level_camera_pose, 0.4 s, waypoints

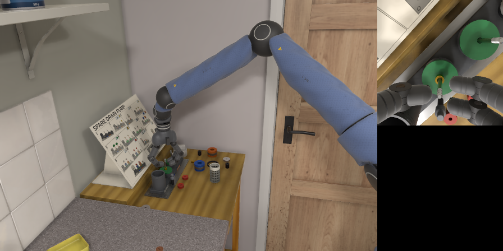R -131 717 1199, -1 100 0, 90 1 44, 19, tips 0 -22 159, 15 20 160, -15 20 161. Base. Camera 795, -2 40 92, 100 4 0
R467679550499600500590501544019t500500500i500500500m500500500 B500500500

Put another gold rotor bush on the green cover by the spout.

R474666557500600500588500548020
